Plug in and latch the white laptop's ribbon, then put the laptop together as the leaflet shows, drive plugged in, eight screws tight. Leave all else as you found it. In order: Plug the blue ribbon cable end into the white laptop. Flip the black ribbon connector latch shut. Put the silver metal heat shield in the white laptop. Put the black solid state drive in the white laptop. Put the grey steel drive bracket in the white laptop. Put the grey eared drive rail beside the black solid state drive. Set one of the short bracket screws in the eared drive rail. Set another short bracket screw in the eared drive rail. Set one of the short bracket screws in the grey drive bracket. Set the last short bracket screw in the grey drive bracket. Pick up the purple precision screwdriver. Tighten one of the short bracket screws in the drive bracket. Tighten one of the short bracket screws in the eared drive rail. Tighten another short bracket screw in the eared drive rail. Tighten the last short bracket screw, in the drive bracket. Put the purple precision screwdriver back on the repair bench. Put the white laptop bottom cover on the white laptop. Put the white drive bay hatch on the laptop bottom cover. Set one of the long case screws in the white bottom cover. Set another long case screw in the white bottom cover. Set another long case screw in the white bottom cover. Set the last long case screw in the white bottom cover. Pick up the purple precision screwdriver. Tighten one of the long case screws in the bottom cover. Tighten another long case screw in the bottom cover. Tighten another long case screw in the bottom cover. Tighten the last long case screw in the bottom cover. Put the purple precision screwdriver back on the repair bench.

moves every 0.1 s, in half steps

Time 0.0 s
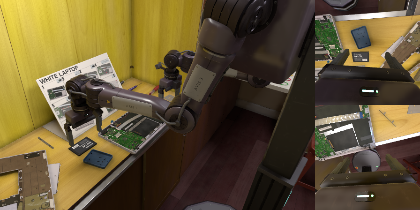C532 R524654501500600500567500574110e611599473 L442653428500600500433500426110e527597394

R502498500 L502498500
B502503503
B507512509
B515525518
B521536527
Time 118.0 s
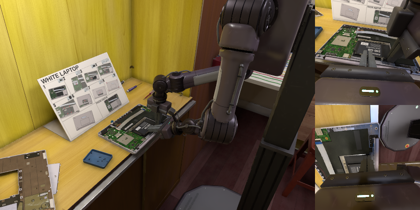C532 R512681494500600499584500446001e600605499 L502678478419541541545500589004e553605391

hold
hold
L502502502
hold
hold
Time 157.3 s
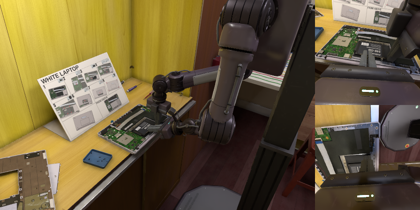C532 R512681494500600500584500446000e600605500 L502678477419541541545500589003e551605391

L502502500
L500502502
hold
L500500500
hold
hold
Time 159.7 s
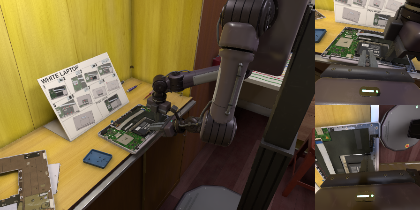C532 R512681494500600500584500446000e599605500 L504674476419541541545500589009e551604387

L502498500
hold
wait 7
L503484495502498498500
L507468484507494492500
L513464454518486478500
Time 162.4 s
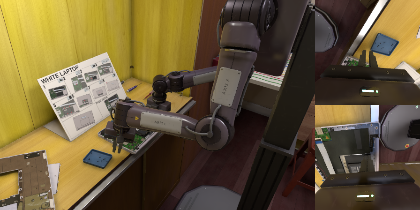C532 R512681494500600500584500446000e600605500 L468673431485599507401485498009e547600379

L428518470495438468500
L444524477493452477500
L462528484495468485500
L482526492496482493500
L497518497498492498500
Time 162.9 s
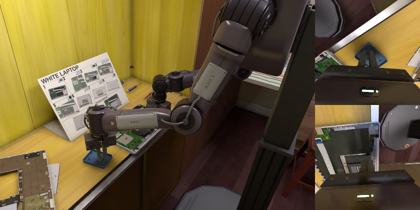C532 R512681494500600500584500446000e600605500 L456680426501600500406501465009e531600396

hold
L502500500
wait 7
L502496502
hold
hold
hold
hold
hold
hold
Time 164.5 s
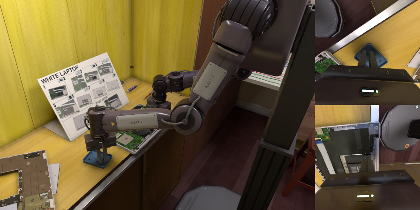C532 R512681494500600500584500446000e600605500 L456681426500600500406500465009e531600396

L500482502498502500500
L500464508498508500500
L491450524500532500500
L486446540500554500500
L482450543500554500500
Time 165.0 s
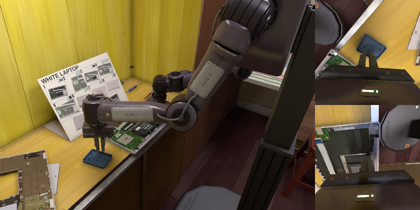C532 R512681494500600500584500446000e600605500 L454670432500600500400500492009e527599399

L486462538500540500500
L489472527500520500500e481492527
L494480518500506500500e493498524
L498488511
hold
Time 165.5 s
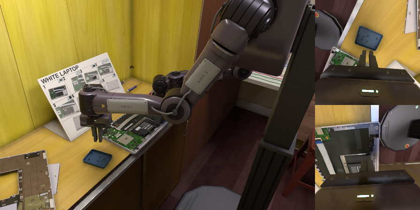C532 R512681494500600500584500446000e600605500 L451665438500600500400500505009e523598405

hold
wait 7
L494508501500492500500
L488518503500480500500
L484522501500456500500
L484522503500434500500
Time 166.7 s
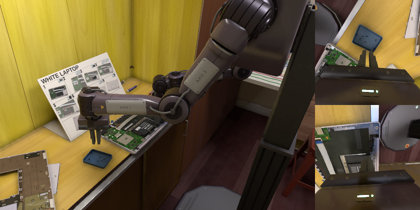C532 R512681494500600500584500446000e600605500 L448669438500600500401500488009e522597405

L485522505500418502500
L486524503500410502500
L490524500500410500500
L492524502500416500500
L495522503500428502500
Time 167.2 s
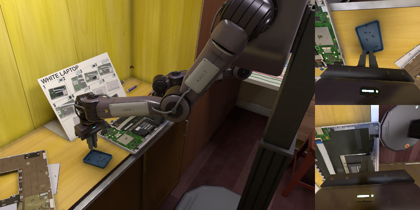C532 R512681494500600500584500446000e600605500 L444676439501600500440501420009e523598409

L498522500498442502500
L502518500498462500500
L502514502500480500500
L502508502500492502500
L502502500
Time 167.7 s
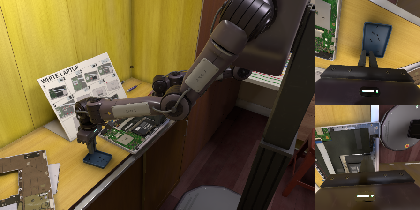C532 R512681494500600500584500446000e600605500 L444681439500600500470500405009e524598410

hold
hold
hold
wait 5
L502504502
L502512502
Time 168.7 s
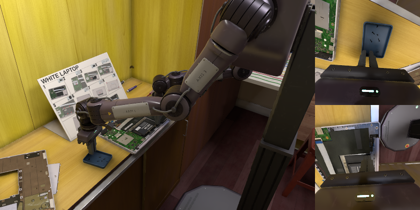C532 R512681494500600500584500446000e600605500 L444682439500600500469500405009e524598410

L500512502
L501510504
hold
hold
hold
L502498500500500500497
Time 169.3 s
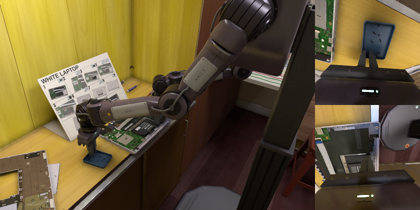C532 R511681494500600500584500446000e600605500 L443684439500600500469500405009e522597410

hold
hold
hold
hold
hold
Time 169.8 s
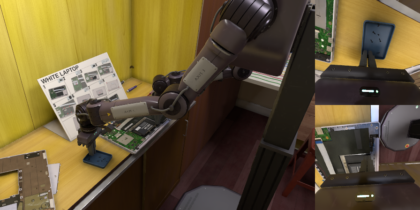C532 R511681494500600500584500446000e600605500 L443684439500600500469500405003e522597411

hold
hold
L509490496500498500500
L515484493500492500500
L515488493500472500500
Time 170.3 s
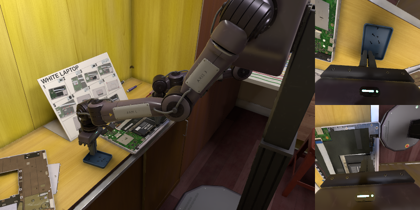C532 R511681494500600500584500446000e600605500 L445682438500600500475500403003e525599410

L511494496500450500500
L508500498500434500500
L506502501500428500500
L504502499500436500500
L504504499500450500500
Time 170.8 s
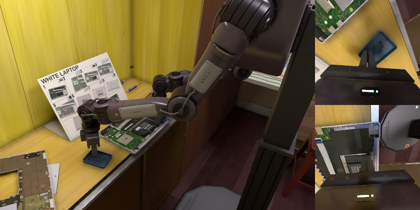C532 R511681494500600500584500446000e600605500 L446683437501600500533500406003e529601413

L502504500498466500500
L502504502498480500506
L502502502500490502500
hold
L502498500500500500500
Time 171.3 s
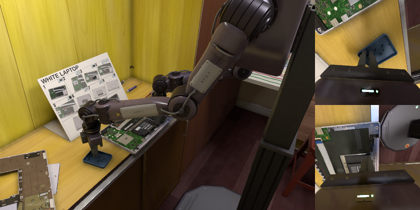C532 R511681494500600500584500446000e600605500 L446684437500600500546500411009e530601415

L502496500
L502488500
L502482500
L502484502
L502486502
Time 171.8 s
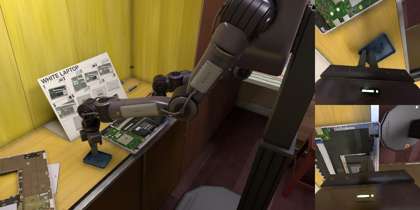C532 R511681494500600500584500446000e600605500 L446681437500600500546500411009e530601414

hold
hold
hold
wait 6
L506496499500510500500
L507494496500520500500
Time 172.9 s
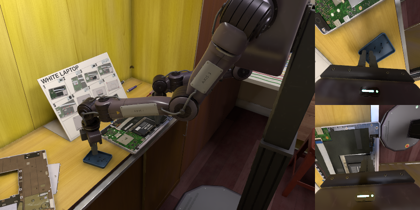C532 R511681494500600500584500446000e600605500 L446681437500600500543500410009e531601414

L505496497500530500500
L504498499500536500500
L504502501500528500500
L504502501500518500500
hold
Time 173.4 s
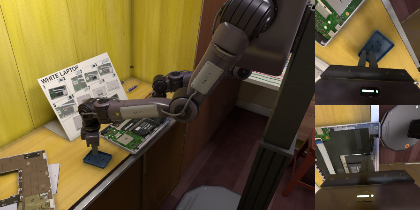C532 R511681494500600500584500446000e600605500 L447681437500600500520500402009e530601412

L502498500
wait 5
L502498502
hold
hold
L502504502
L502512502
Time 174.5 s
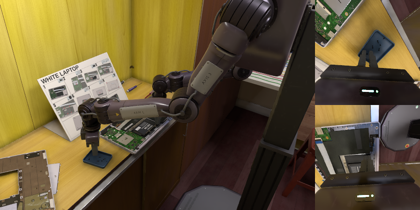C532 R511681494500600500584500446000e600605500 L447682437500600500518500402009e530601412

L502512502
L504510501
hold
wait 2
L502498500500500500497
hold
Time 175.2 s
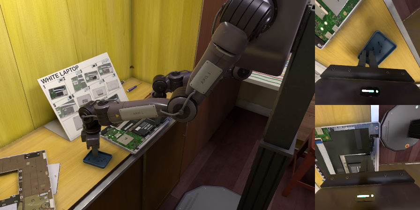C532 R511681494500600500584500446000e600605500 L447684437500600500518500402009e529601412

hold
hold
hold
hold
L504492501
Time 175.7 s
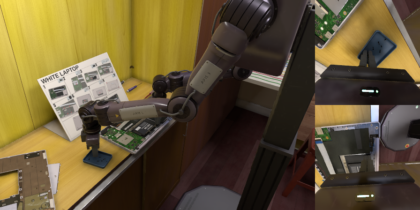C532 R511681494500600500584500446000e600605500 L447684437500600500518500402003e529601412

L504480501
L509474496
L520474490
L528480488
L527486490
